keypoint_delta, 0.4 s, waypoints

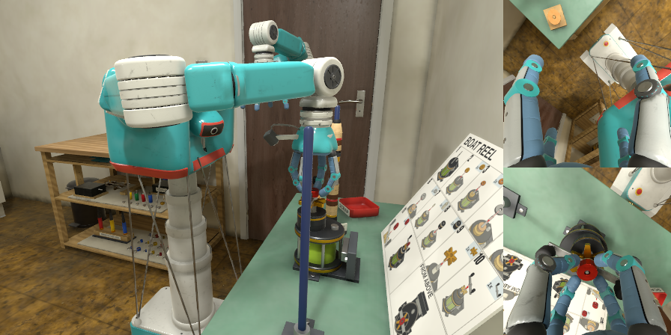R 119 202 559, -1 100 -1, 58 2 81, 29, tips 0 -21 123, 21 0 124, 0 21 124, -21 0 124. L 39 65 966, 0 100 0, -33 0 -94, 126, tips 0 73 123, 73 0 123, 0 -73 123, -73 0 123. Base. Camera 372, 0 27 96, 100 2 0

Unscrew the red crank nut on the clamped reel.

R500502500514500519487500482t500517494i479500491m500479491r521500491 L500500500 B500500500
